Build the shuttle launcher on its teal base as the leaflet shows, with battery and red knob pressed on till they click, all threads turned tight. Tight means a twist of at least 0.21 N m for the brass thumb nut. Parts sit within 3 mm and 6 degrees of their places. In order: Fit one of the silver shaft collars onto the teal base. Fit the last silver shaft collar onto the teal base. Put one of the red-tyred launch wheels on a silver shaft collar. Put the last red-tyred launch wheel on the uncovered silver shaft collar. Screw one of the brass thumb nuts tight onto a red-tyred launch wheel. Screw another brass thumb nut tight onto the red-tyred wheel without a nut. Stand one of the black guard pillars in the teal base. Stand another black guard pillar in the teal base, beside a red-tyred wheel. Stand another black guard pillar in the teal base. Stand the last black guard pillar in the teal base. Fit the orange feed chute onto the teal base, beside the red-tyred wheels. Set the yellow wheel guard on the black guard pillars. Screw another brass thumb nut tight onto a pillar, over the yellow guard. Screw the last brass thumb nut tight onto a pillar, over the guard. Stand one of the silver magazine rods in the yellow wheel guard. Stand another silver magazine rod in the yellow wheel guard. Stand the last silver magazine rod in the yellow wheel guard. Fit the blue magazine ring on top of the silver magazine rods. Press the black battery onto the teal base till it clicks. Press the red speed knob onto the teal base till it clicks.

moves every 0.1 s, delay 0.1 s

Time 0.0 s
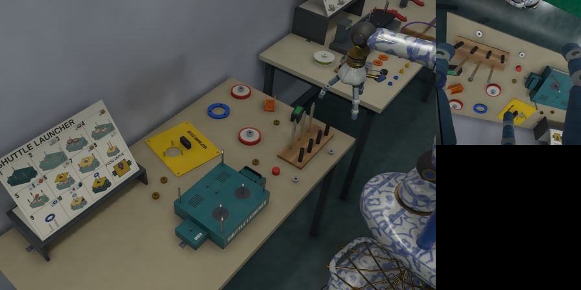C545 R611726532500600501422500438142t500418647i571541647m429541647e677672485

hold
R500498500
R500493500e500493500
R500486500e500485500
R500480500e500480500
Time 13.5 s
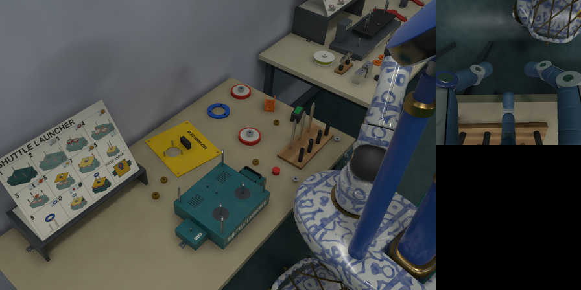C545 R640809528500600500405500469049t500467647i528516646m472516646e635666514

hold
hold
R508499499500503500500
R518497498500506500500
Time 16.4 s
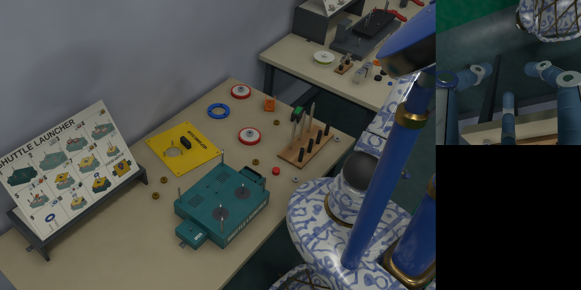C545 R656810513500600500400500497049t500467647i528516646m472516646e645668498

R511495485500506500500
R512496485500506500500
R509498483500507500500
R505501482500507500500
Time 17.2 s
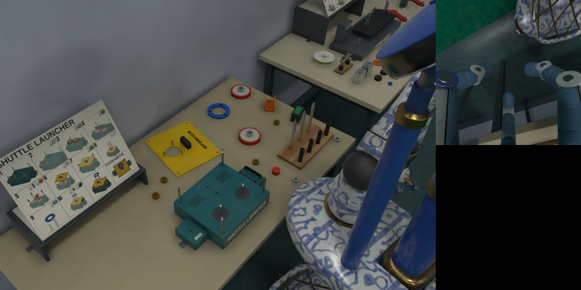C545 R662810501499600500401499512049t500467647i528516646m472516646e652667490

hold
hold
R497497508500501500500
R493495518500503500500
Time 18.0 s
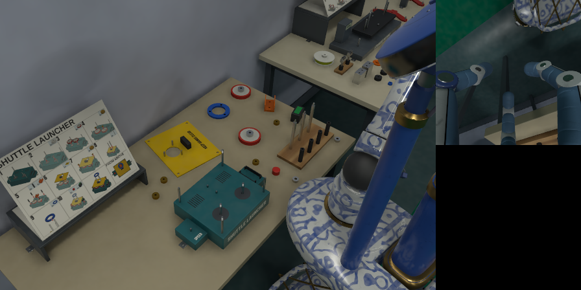C545 R655807519498600500403498524049t500467647i528516646m472516646e641667499

R480498556500510502500
R480500556500510502500e474513526
R480500555500510501500e474515525
R480500555500510501500e477518522
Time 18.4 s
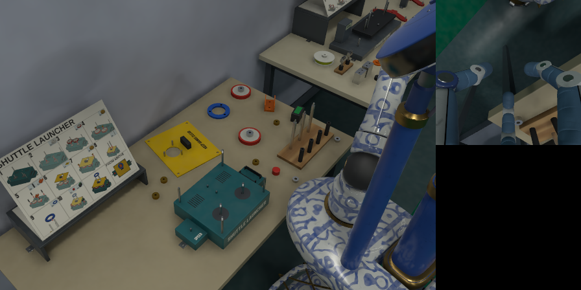C545 R647806542496600499407496537049t500467647i528516646m472516646e632671508

R481500555500510502500e480521521
R480500555500509502500
R481501551500509501500
R483501547501508501500
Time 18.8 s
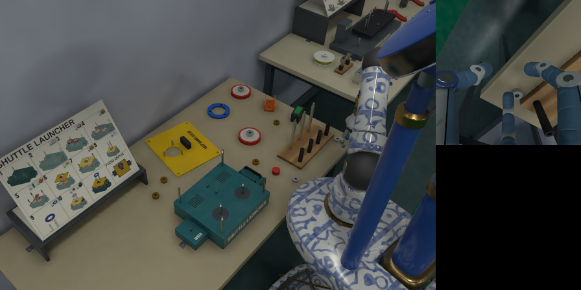C545 R637806569493600498415495552049t500467647i528516646m472516646e621683520

R487501539501507501500
R490502530501506501500
R494506518
R497509508501501500500
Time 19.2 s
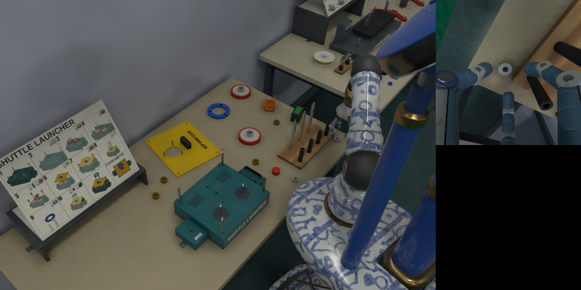C545 R633807582492600499420494559049t500467647i528516646m472516646e618690524

R499506502
R500502500
hold
hold
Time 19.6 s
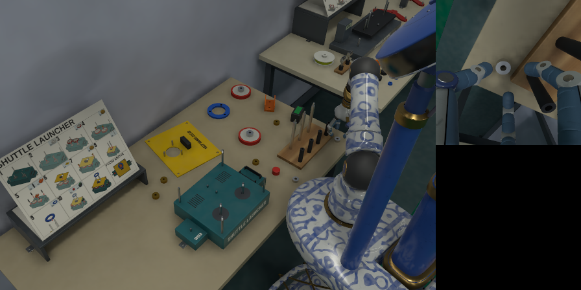C545 R632809583492600500420494559049t500467647i528516646m472516646e617693525

R502505500t500505500i496498500m504498500
R504512500
R504516500500501501500t500505500i496498500m504498500
R503517500t500505500i496497500m504498500
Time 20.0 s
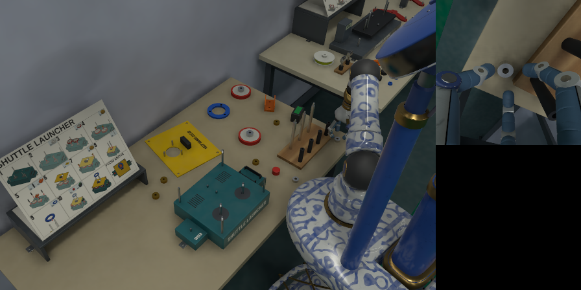C545 R633813583491600500420493559042t500472647i525515646m475515646e618695526

R502513500t500505500i496497500m504498500
R500509500t500505500i496497500m504497500
R500504500t500505500i496498500m504497500
Rt500505500i496498500m504497500
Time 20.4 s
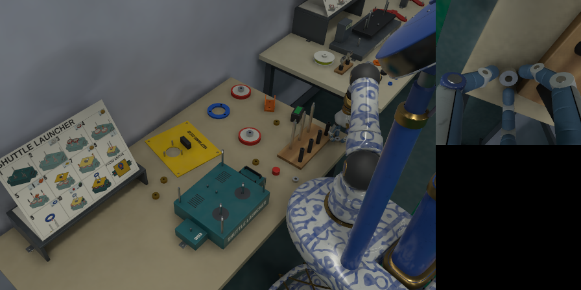C545 R634818583491600500420493560031t500477647i521512646m479512647e620700527

R500500500t500505500i496498500m504498500
Rt500505500i496498500m504498500
Rt500505500i496498500m504498500
Rt500502499i498499499m502499499
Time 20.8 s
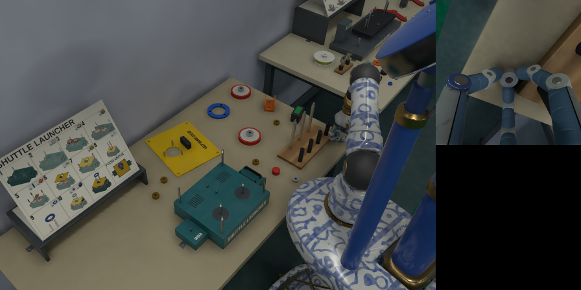C545 R634818583491600500420493560022t500483647i517510647m483510647e620700527

Rt500506497i493495496m507496496
Rt500509495i488492493m512493493
Rt500511495i486492493m514492493
hold
Rt500510495
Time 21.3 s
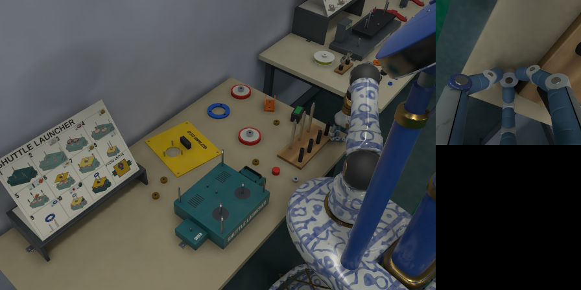C545 R634818583491600500420493560020t500484646i516509646m484510646e620700527

hold
R500498500
R499490499
R496480497
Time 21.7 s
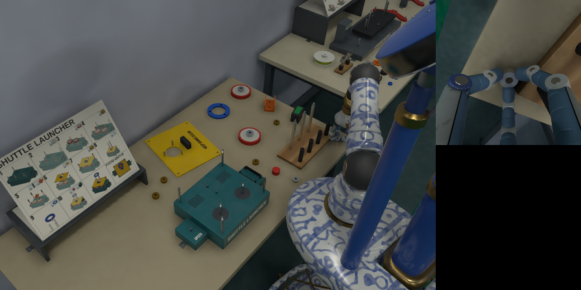C545 R634817583491600500420493560020t500484646i516510646m484510646e620699527

R490467492500499500500
R484456487
R480448483499499500500
R477446481499498500500
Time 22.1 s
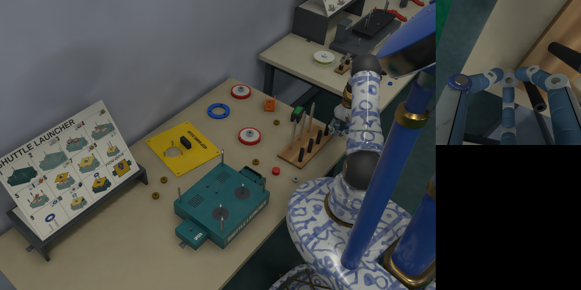C545 R630804580491600501420492560020t500484646i516510646m484510646e617687523

R472448478
R467453474498498500500e476459470
R462463469e475464470
R456472465498498501500
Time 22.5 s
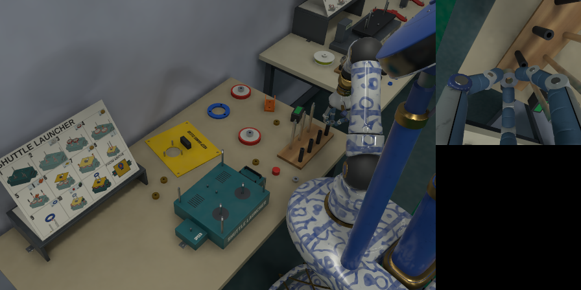C545 R617782570491600500419493558020t500484646i516510646m484510646e608666510

R453483462
R451492460
R450497460499499500500
R450499460499498500500
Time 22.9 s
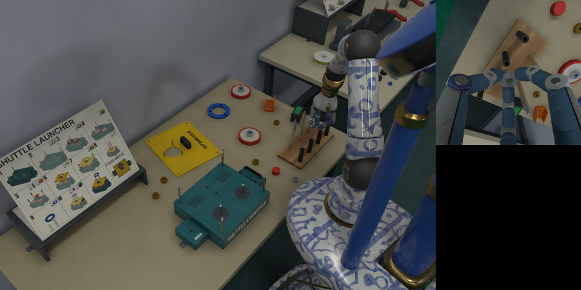C545 R597774554491600499418493556020t500484646i516510646m484510646e598654497

R451500460498498500500
R451500460
R451500460499499500500
R451499460499498500500
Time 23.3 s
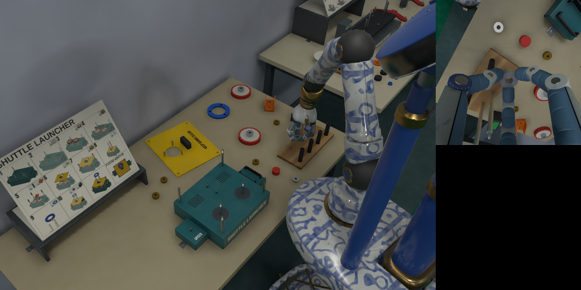C545 R575774536491600498417494555020t500484646i516510646m484510646e590648487

R451499460499498501500
R452500461499499501500
R452500461499499501500
R452501461499498500500
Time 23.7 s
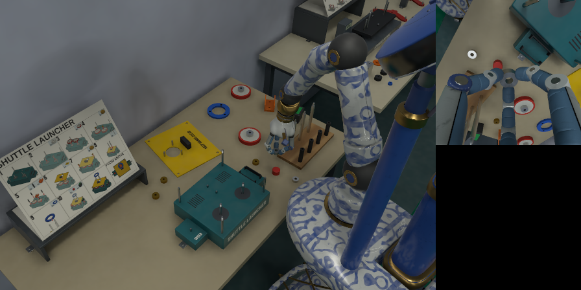C545 R553774518491600498415494553020t500484646i516510646m484510646e582646478

R454505463
R457510466499499501500
R465513472
R475515479
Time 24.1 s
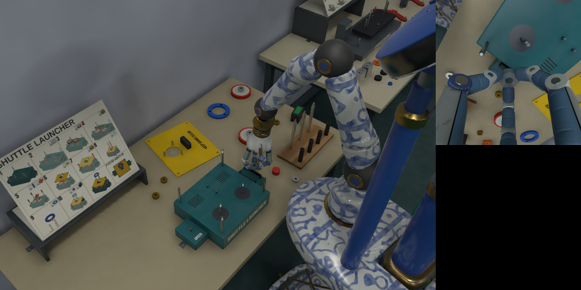C545 R532776502491600497414494551020t500484646i516510646m484510646e573647472

R485514488
R494512495
R498507499500499501500
hold
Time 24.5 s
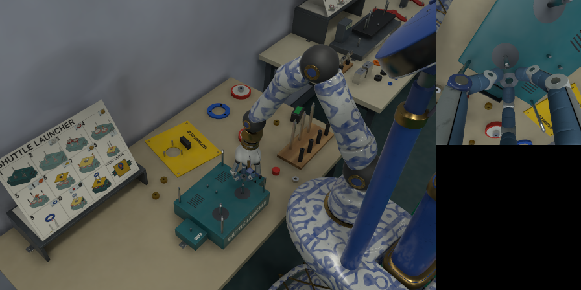C545 R524782495491600496414494551020t500484646i516510646m484510646e565651473

hold
hold
R501501500
R501503499500500501500
R501504499500500502500
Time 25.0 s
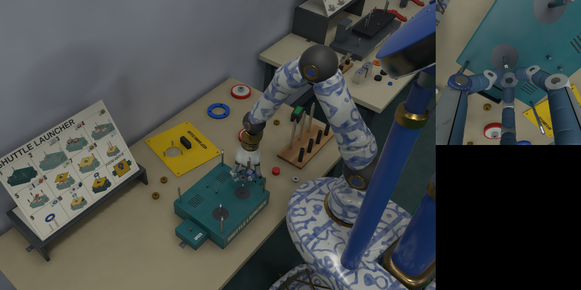C545 R524783495490599496414493550020t500484646i516510646m484510646e565651474

R501504499
R501504499500500501500
R500505500
R500505500
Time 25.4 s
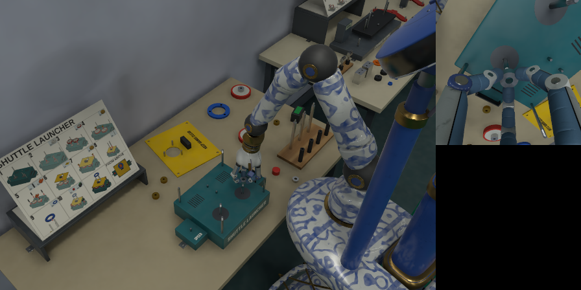C545 R525785495488599496414492550020t500484646i516510646m484510646e565652475

R500505500
R500505500
R500505500
R500505500
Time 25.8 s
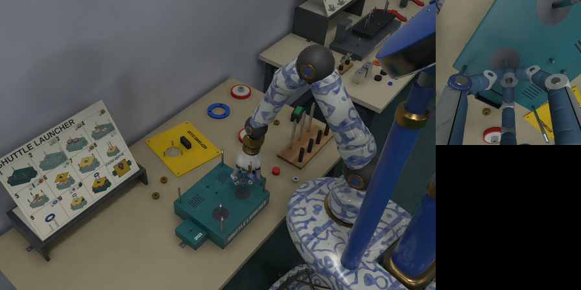C545 R525788495488599496414492550020t500484646i516510646m484510646e564653477

R500505500
R500505500
R500505500
R500505500
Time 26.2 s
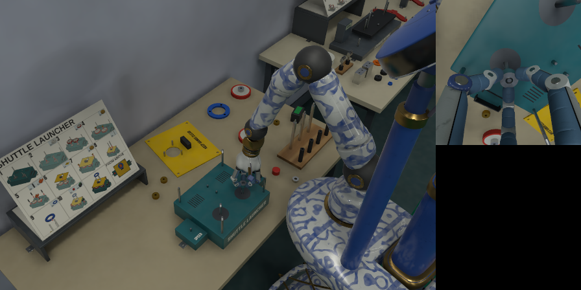C545 R525790495488599496414492550020t500484646i516510646m484510646e563655478

R500505500i488491493m513491493
R500505500
R500505500
R500505500
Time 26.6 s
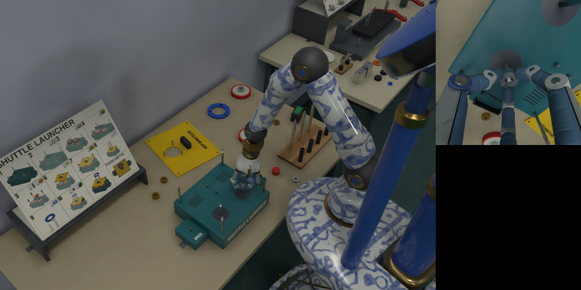C545 R524792495488599496414492550020t500484646i516509646m484509646e561656480

R501505500
R500500500t500508496i493498497m511493494
Rt500510495i492498497m512492493
hold
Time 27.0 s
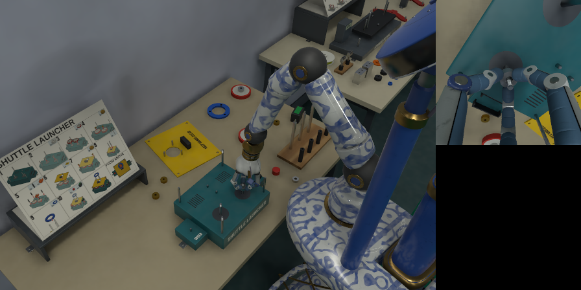C545 R524794495488599496414491550017t500484646i514506644m484509646e561657480

hold
Rm512491493
hold
Rt500509496i494499498
